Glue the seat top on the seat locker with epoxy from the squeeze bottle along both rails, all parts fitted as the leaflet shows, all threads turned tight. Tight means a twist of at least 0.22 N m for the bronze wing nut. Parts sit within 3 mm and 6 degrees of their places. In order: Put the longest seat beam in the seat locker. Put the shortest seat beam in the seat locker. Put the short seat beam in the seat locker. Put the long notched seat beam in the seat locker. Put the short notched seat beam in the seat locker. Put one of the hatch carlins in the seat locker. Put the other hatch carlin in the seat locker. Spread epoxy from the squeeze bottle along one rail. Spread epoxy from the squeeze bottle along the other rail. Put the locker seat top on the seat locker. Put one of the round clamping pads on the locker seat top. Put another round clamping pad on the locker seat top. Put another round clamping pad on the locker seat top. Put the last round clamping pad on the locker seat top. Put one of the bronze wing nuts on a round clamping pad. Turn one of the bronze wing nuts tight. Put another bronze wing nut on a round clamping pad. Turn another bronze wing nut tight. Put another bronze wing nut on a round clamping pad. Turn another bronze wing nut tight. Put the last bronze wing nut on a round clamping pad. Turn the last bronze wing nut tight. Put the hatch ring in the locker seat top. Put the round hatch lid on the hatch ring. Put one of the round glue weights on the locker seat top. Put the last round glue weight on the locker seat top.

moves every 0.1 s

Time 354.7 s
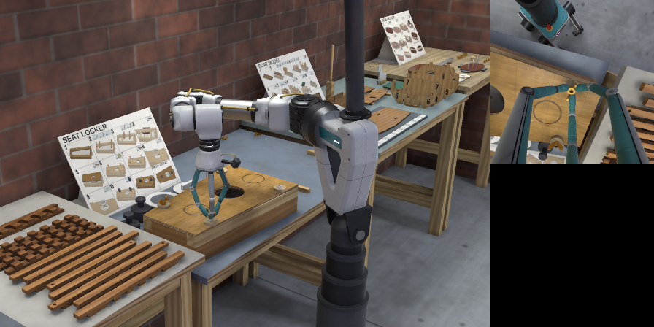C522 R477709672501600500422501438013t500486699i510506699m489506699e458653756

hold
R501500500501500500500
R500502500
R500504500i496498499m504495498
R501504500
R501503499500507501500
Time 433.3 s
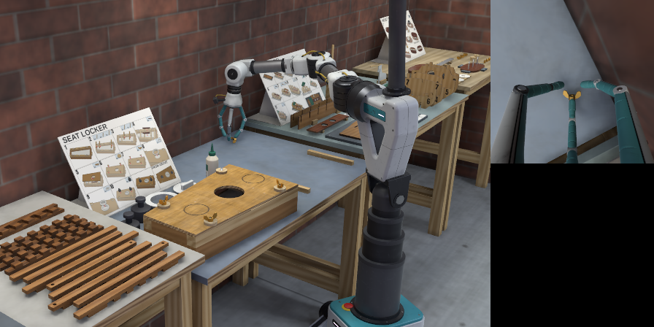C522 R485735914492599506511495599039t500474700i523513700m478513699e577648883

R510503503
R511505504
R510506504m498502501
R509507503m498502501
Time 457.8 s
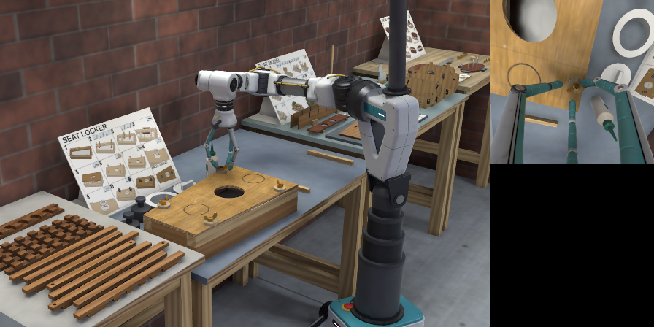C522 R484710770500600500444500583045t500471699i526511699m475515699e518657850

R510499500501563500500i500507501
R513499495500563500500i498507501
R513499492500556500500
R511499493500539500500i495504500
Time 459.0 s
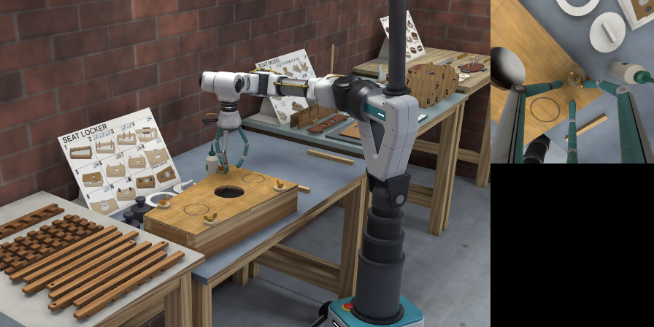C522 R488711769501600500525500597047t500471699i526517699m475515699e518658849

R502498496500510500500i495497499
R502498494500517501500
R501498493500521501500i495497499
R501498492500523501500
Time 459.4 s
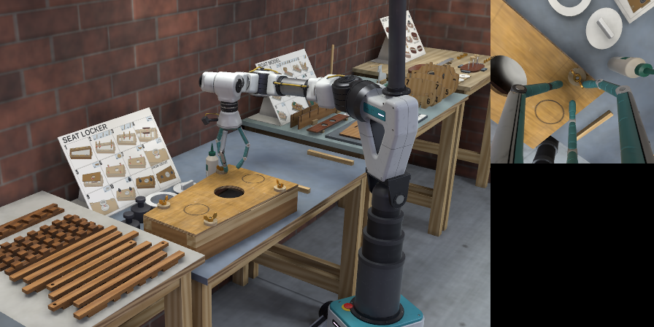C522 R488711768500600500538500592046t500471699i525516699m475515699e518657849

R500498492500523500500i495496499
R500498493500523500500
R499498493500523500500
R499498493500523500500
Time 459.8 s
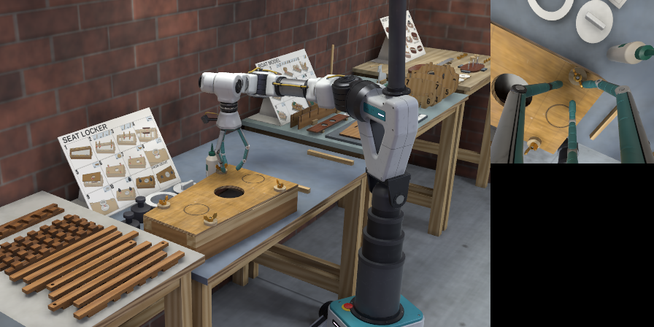C522 R488710766500600500560500580046t500471699i525516699m475515699e516658847

R498498493500523500500i496496499
R498498493500523500500
R497498493500524500500
R496498493500525500500i496495499
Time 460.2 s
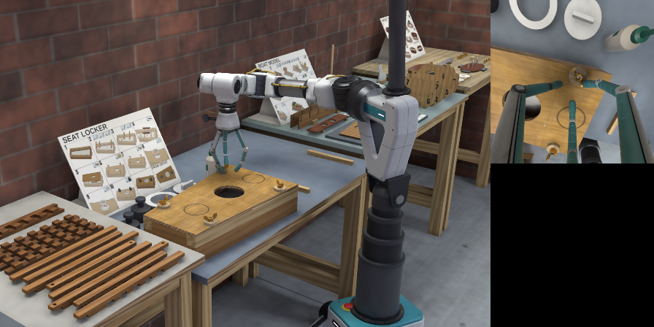C522 R487710764500600500578500563046t500471699i526516700m475515699e515658845

R495498493501527500500
R495498494501528500500i495495499
R494498495500529501500
R494499495500529501500
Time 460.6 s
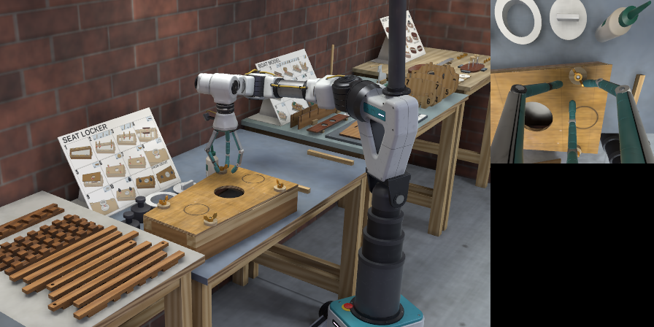C522 R485710763501600500592499538047t500471699i528516700m475515699e513659843

R493499496500529501500i493494498
R493499496500529500500
R492499496500529500500i491493497
R501499499500500500500i490493497
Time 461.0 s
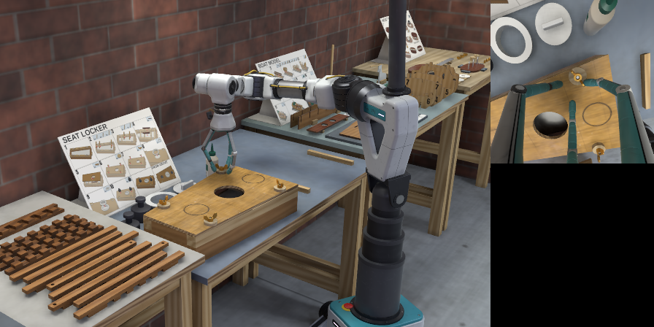C522 R483710762501600500600499508049t500471699i530516700m475515699e513659842

Ri488493497
Ri487492497
Ri488492497
Ri488493497
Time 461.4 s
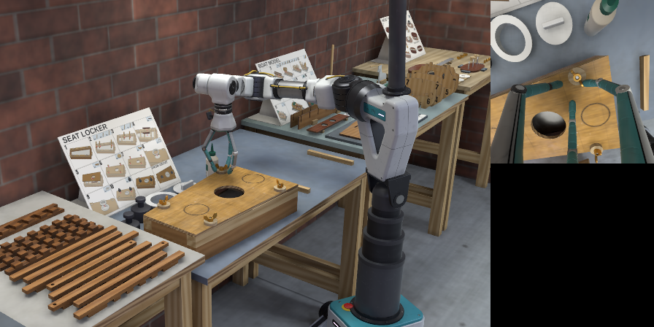C522 R483711762501600500599499515047t500471699i527515700m475515699e513659842

Ri488493497
hold
R499498498500503501500i488493497
R497498497500508501500
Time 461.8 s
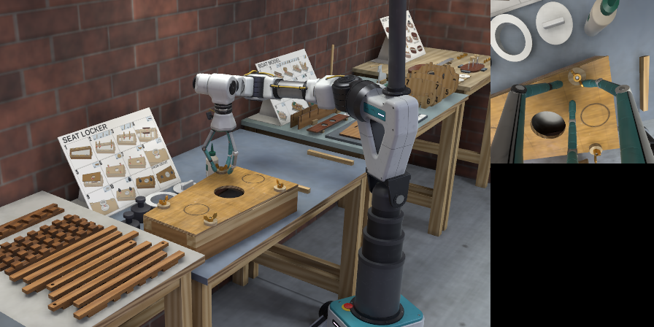C522 R483711763501600500599499515047t500471699i527515700m475515699e513659842

R495498497499514501500i488492497
R493498496499517501500
R493498496499519501500i487492496
R493498495500516501500i487491496
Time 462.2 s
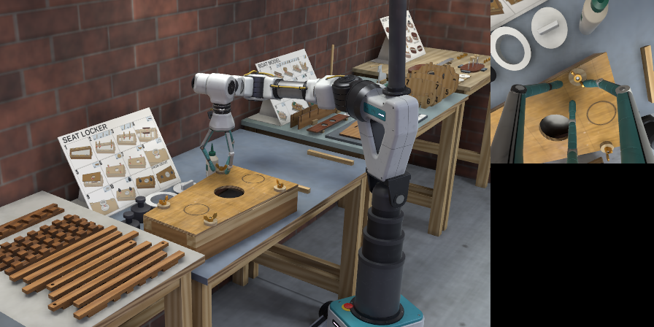C522 R482710762500600500600500499048t500471699i527517700m475515699e513659842

R494498494i486490496
R494498493i484489496
R495498492
R495499492i482487495
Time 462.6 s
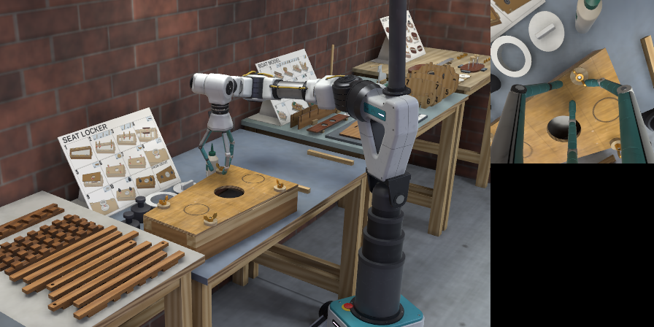C522 R480710761500600500599500490050t500471699i531519701m475515699e512660840

R495499491i480485494
R494499491i478484494
R494498491i476483493
R493498491i474481493
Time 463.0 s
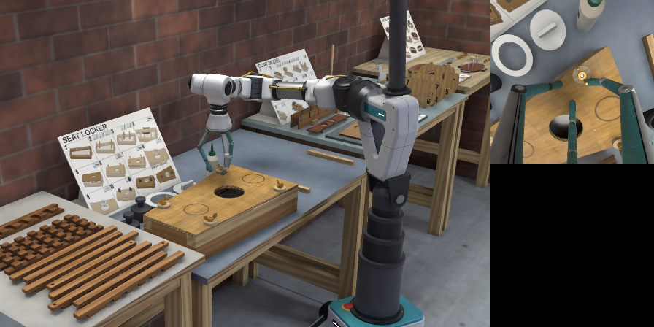C522 R479710760500600501599500490053t500471699i534521701m475515699e511660839

R493499490i472480492
R493499490i469478491
R493499489i467476490
Ri465474489
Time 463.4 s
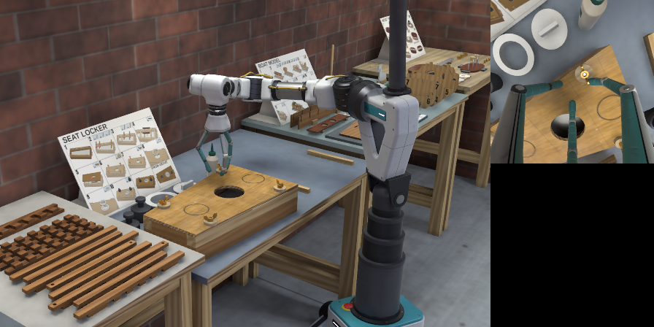C522 R479710759501600501599499489055t500471699i536523701m475515699e510660837

Ri463473488
Ri460471487
R500499499500500501500i458470486
R500499499499500501500i458469485
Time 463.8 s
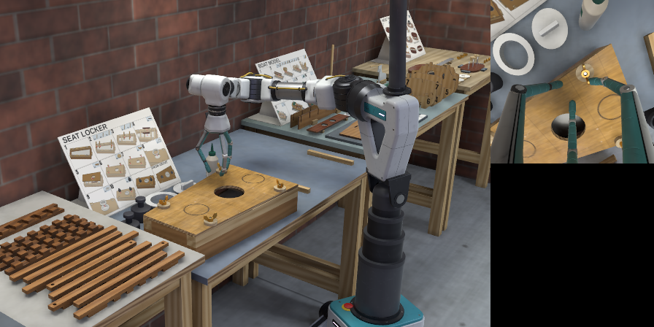C522 R479710759501600501599499489054t500471699i536522701m475515699e509660836

hold
Ri461471486
hold
Ri463472486
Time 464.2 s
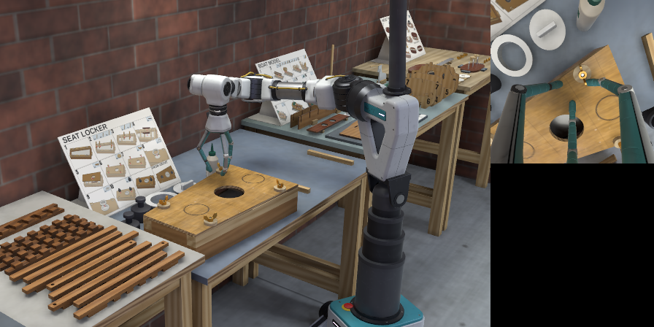C522 R479711760501600501599499489051t500471699i532519700m475515699e510660837

R497498496498499502500
R498498498i463472486
R499496501498499503500
R501494503498499503500i464472486
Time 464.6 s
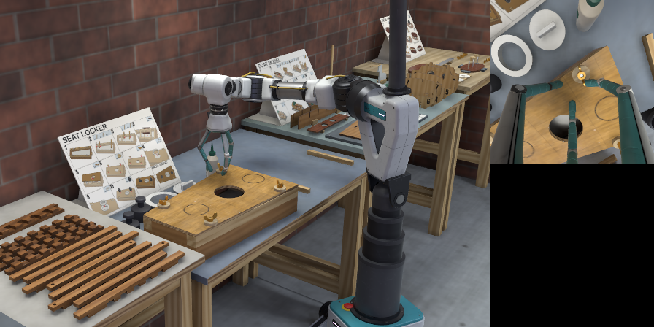C522 R480710760500600501599500489048t500471699i528517700m475515699e511660839

R501489504
R500480502498499502500
R496469500t500495500i474477487m496502500
R487461497499498501500i477478488m495502500e496484496
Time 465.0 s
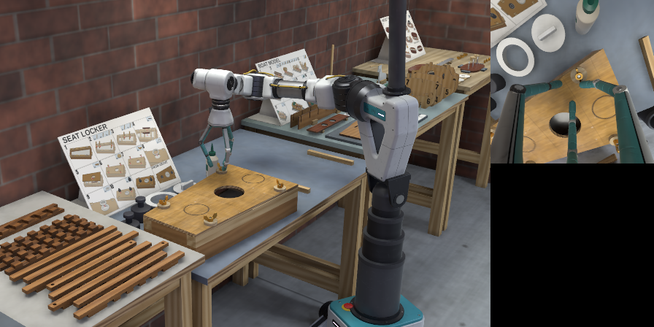C522 R480705762498600498599502489036t500468699i509500693m473516699e512659841

R472465494499496501500t500497500m497501500e492480490
R452485494500493500500t500495500i522517508m495503500e488486482
R433502494500490500500t500499500i526522510m499500500
R419516493500488500500t500495500i527522508m495503500
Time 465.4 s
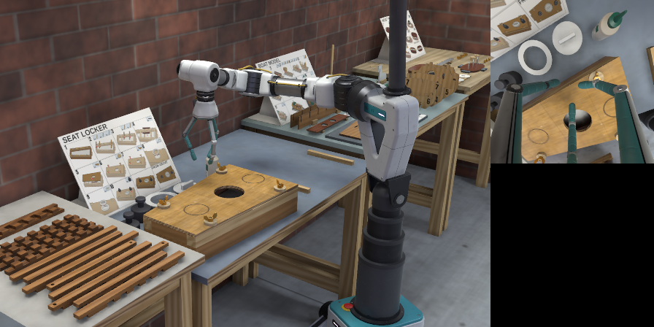C522 R465700759499600498600501497053t500464699i524513698m469518699e508654835

R414525492500488501500t500499500i511509503m499500500
R414531492500487502500t500494500i510506501m495503500
R422538493500488502500t500497500i504502500m497502500
R435548494500489502500t500492500i508504500m493504500
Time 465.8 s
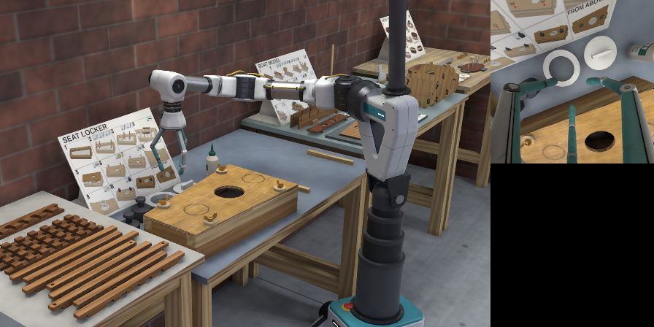C522 R439710757500600498600500510070t500458699i536520700m464520699e502655822

R453551495500491502500t500489500i510506500m490506500
R472546497t500485500i514508500m487508500
R487534499t500484500i515509500m485509500
R496519500500498502500t500484500i515509500m485509500
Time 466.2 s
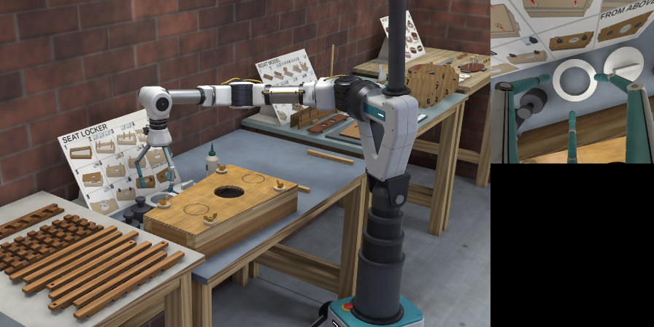C522 R429724756500600498599501516109t500439700i553530700m447530700e499659813

Rt500484500i514509500m485508500
R501502500t500485500i513508500m487508500
Rm492505500
hold
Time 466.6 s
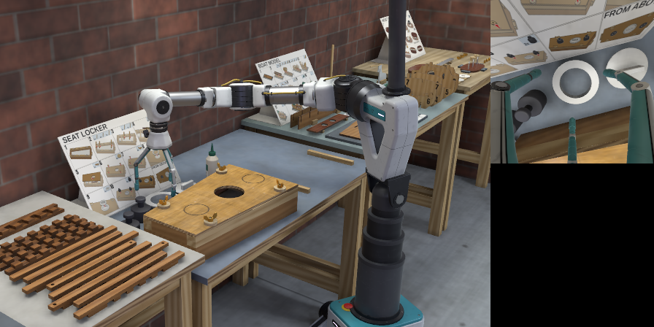C522 R429725756499600498599502517145t500421700i568540700m432539700e500660814

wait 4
R502498500
hold
hold
R503503501501501500500t500502500i498499500m502499500
R504508501t500507501i492495501m509495501
R505516502502501499500t500502500i500500499m501499500
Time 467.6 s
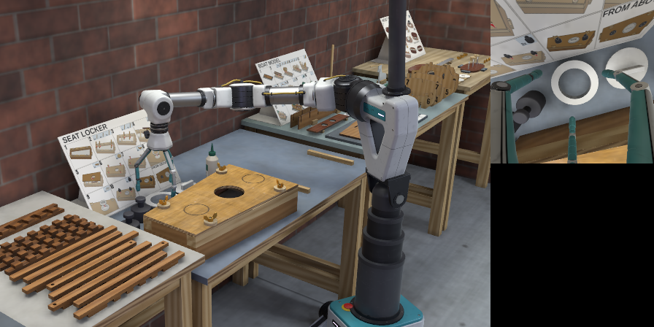C522 R429727756499600498599501516134t500426700i563537700m437536700e500661814

R506521502502501499500t500503499i498499499m501499499
R505522502t500508501i491495501m509494501
R504520501t500501500i499499500m501500500
R502516500i502501500
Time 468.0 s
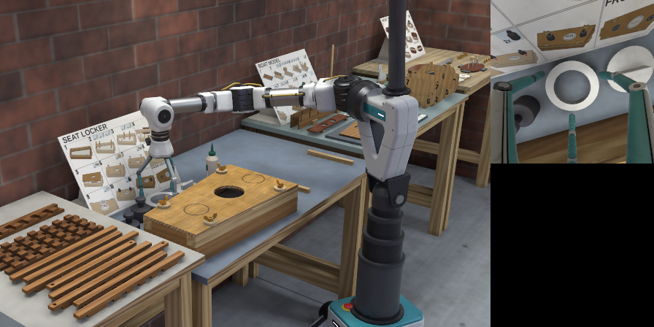C522 R431734757500600500599500515128t500429700i561535700m440535700e500663814

R502513500m495503499
R501508500
hold
hold
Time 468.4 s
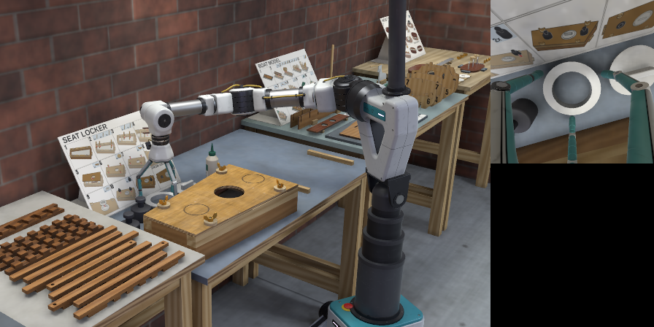C522 R431737757500600500599500515134t500427700i563537700m437537700e500665814

R502499499
R502499499
hold
Rt500502500i499499500m502499500
Rt500505500i497498500m504498500
Rm504498500
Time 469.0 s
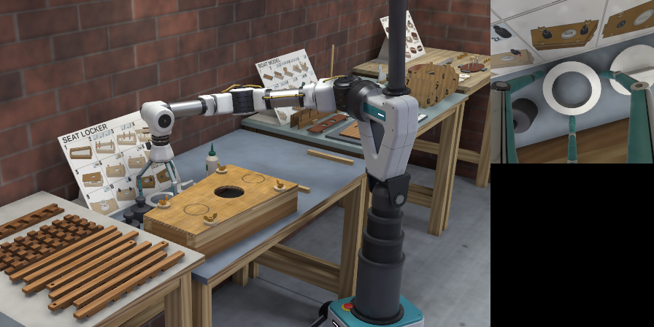C522 R431737757500600500599500515130t500429700i562536700m439536700e500665814

Rt500505500i497498500m504498500
Rt500505500i496498500m504497500
Rt500505500m504497500
Rt500499500i496498500m500499500
Rt500501500i499499500m502499500
Rt500508500i492495500m509494500
Rt500515500i486492500m517490500
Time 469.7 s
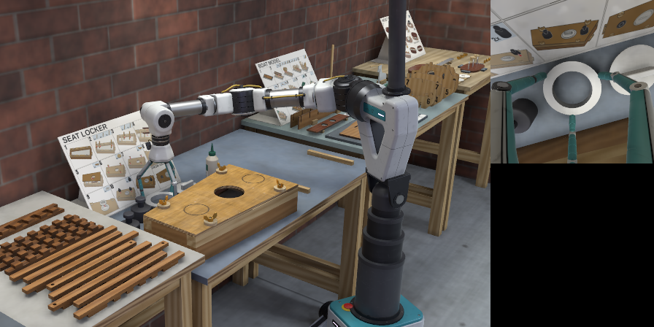C522 R431737757500600500599500515118t500435699i557533699m443534699e500665814

Rt500517500i481489500m520488500
hold
Rt500515500
Rm519487500
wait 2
R501490500
R501481500
R502468499
R503458499
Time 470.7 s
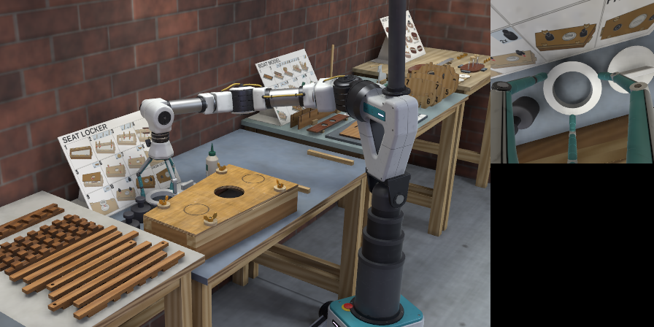C522 R430733757500600500599500515118t500436699i557533700m443534699e500663814

R508449497
R514442493
R528438486
R542439479
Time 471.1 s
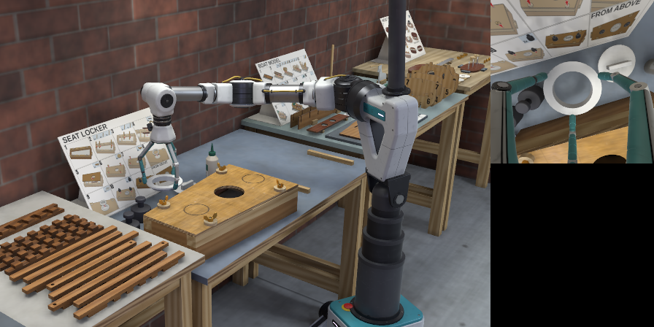C522 R434717756499600500599501515118t500436699i557533700m443534699e500657815

R558450472501500499500
R569464467e502488508
R576478463e502489508
R580488461e501493504
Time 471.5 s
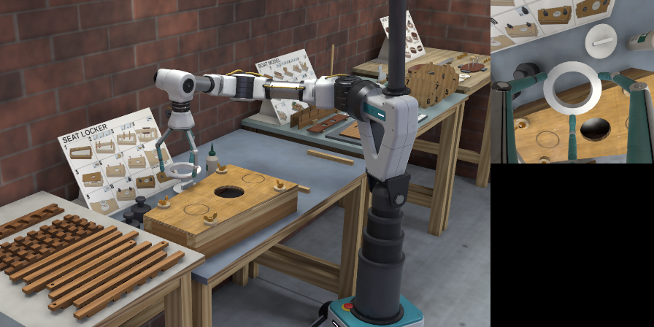C522 R452704747499600500599501515118t500436699i557533700m443534699e500653818

R582494460e500491501
R581497461e499492497
R577501463e497495491
R568505467e496500488
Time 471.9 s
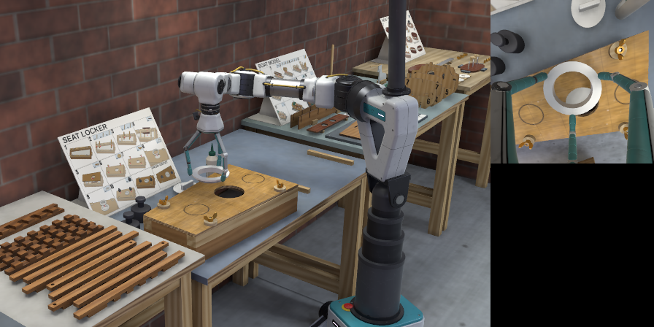C522 R476703735499600501599501515118t500436699i557533700m443534699e500650818

R549511477
R529516486
R513513495
hold
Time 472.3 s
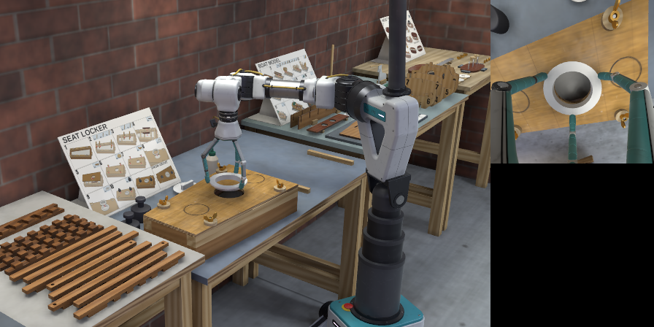C522 R488707729500600501599500515118t500436699i557533700m443534699e499651815

hold
R502500499
hold
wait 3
R501501499
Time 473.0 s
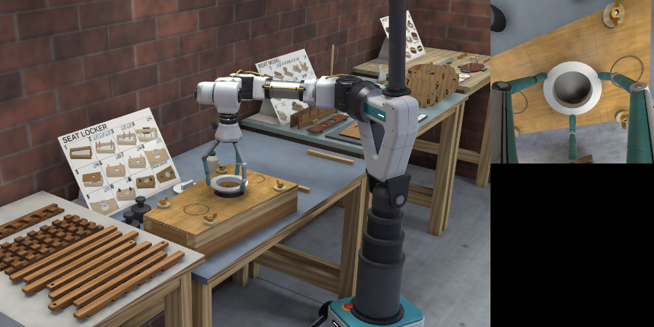C522 R488708729500600501599499515118t500436699i557533700m443534699e499652815

R502503498
R502505498
R502506498
R502507499
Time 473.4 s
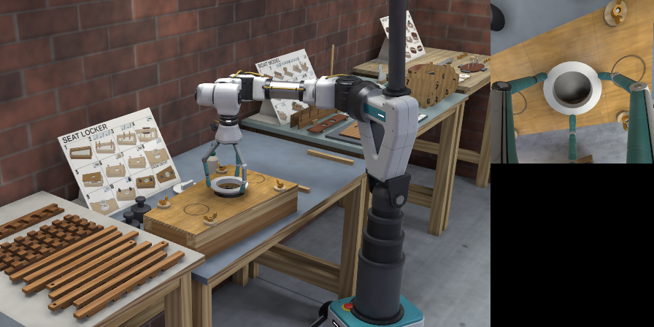C522 R489709729501600501599499515118t500436699i557533700m443534699e499653815

R501507499
R501506499i482488500m518486500
R501504499
R502503500
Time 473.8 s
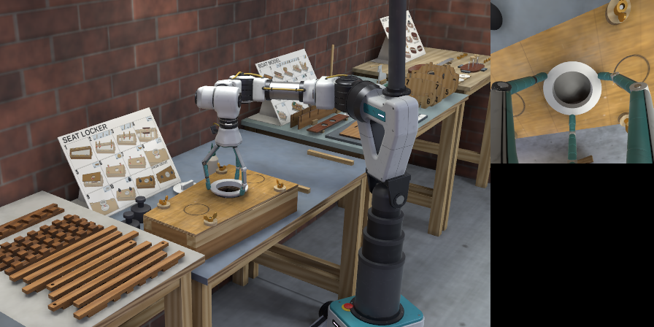C522 R488712729500600501599499515118t500436699i556533700m443533699e499654815

R502503500
R502504500
R501505499
R501506499
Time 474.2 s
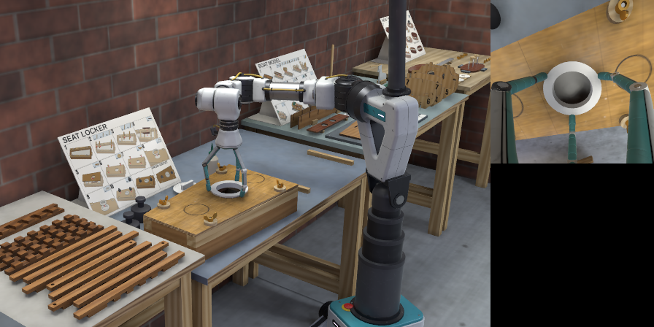C522 R489713729500600501599499515118t500436699i556533700m443533699e499654815

R501505499
hold
R502501499
R501498500
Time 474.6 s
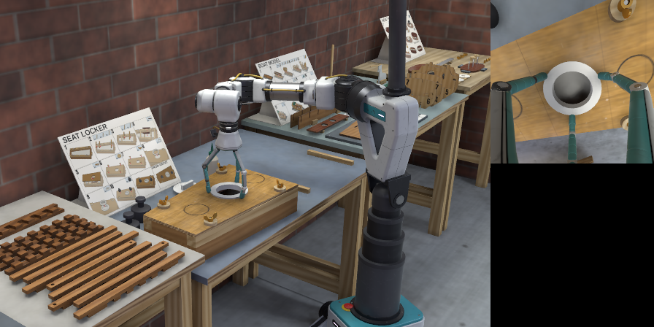C522 R489714729501600500599499515118t500436699i556533700m443533699e500655815

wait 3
R502499499
Ri483488500m519488500
Rt500508501i492494501m510494501
Rt500499500i499500500m500499500
Ri501501500m499500500
Rt500499500i501501500m498501500
Rt500499500i502501500m498501500
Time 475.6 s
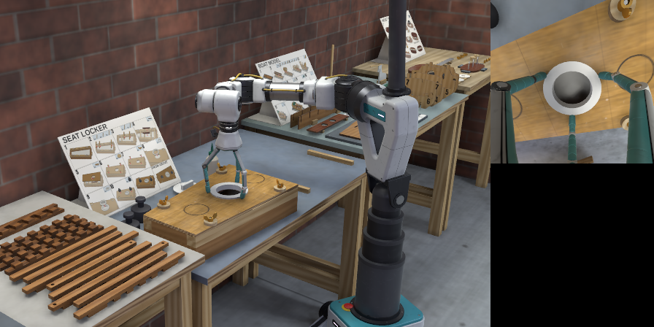C522 R489714729501600500599499515122t500433699i558534700m441534699e499655815

Rt500498500i502501500m498501500
Rt500493500i506503500m494504500
Ri504502500m495503500
Rm495503500
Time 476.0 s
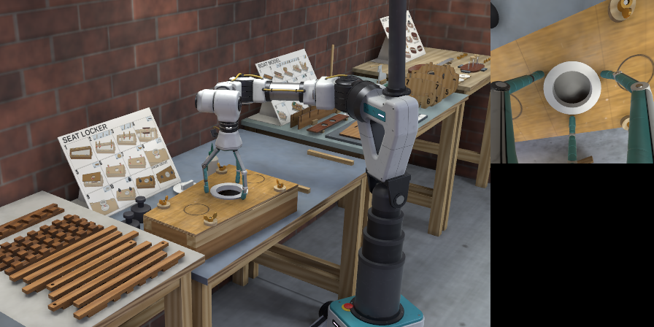C522 R489714729501600501599499515134t500427699i563537700m436537699e499655815

Rm499501500
hold
R501498500m501499500
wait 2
R501494499
R502487499m501500500
R498476505500502500500t500506500i496497500m505497500
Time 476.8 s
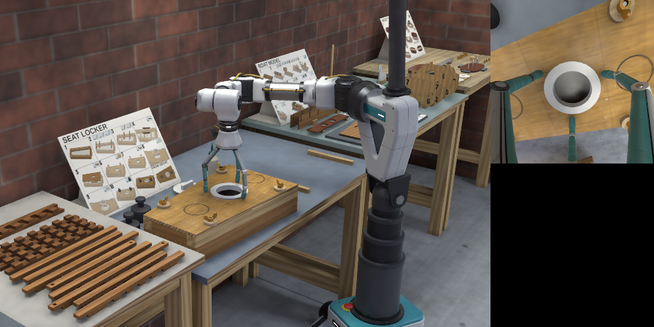C522 R488713729500600501599499515134t500426699i563537700m436537699e499654815

R492465515500506500500
R480463532500512501500t500510500i492495500m508495500
R467470550500518501500t500512500i490494500m511494500
R457481565500522501500t500513500i490494500m511494500
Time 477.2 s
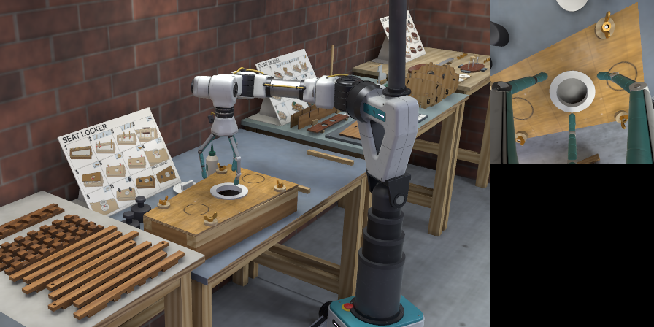C522 R484704736500600500600500506112t500439699i554531700m446531699e501650820

R452491574500525500500t500513500i490494500m511494500
R450497578500526500500t500513500i490494500m511494500
R450502579500527500500t500512500i490494500m511494500
R451511577500527501500t500512500i490494500m510494500
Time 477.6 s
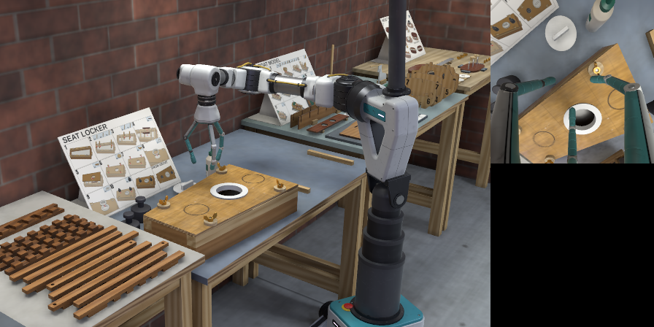C522 R468702759500600500598499479079t500456699i541523700m460523699e508650835

R453523574501528501500t500512500i489494500m510494500e522504534
R459537565501527501500t500511500i489494500m510494500
R467549552501525501500t500504500i491495500m508495500
R477551535500519501500t500503500i495498500m504498500
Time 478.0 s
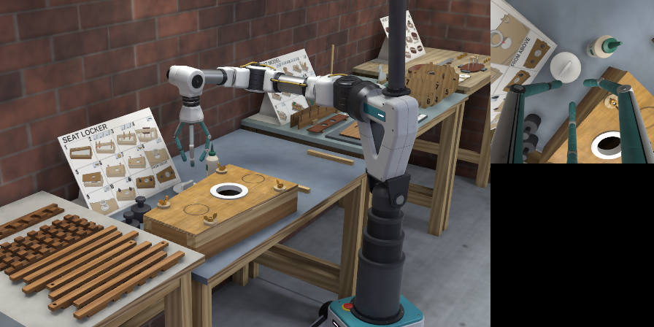C522 R454711780500600500588499452050t500469699i528516700m472516699e514652844

R488545520500512501500t500503500i497498499m503498500
R495531509t500511498i489493497m511494497
Rt500502500i497498500m503498500
Rt500496501i503502501m497501501
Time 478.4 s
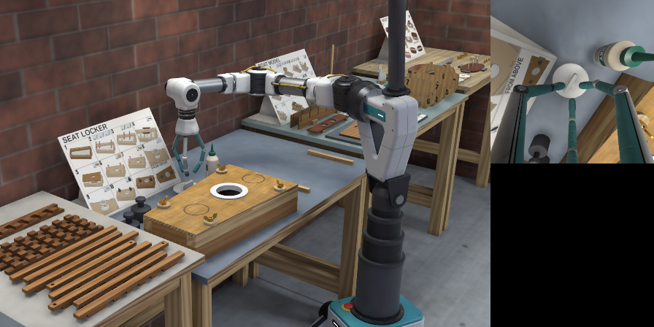C522 R451723785500600500582500443033t500477698i519511698m480512698e516656846

Rm494503502
hold
hold
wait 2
R501503499t500501500i499500500m501499500
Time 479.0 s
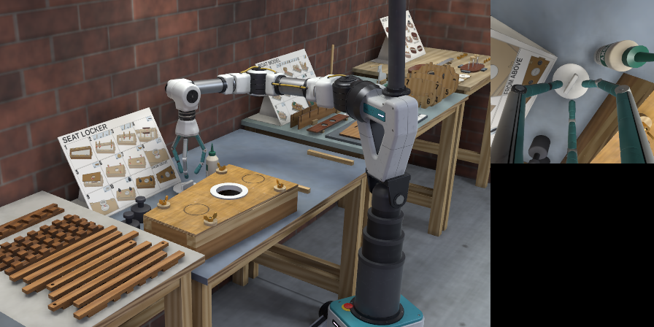C522 R450724785500600500582500443046t500471700i525515699m475514700e516656847

R501509498501501500500t500502500i498499500m502499500
R501516498t500506499i494496499m507496499
R501521497t500502500i499499500m501500500
R501521498
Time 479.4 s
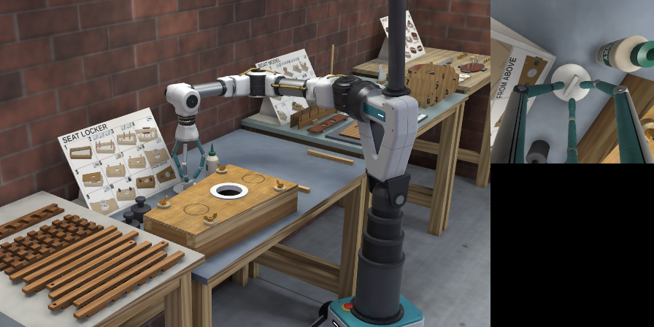C522 R450729784500600501582500442038t500474699i522513699m478512699e515657846

R501519499
R502516500
R502512499
R502508499
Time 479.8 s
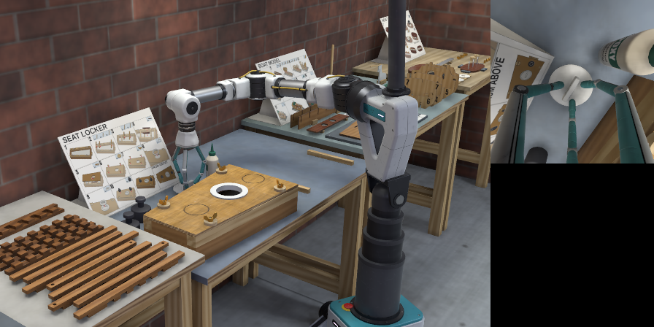C522 R450734784500600501582500442040t500474700i523513699m477513700e515659846

hold
hold
R501499500
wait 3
Rt500503500i498499500m502499500
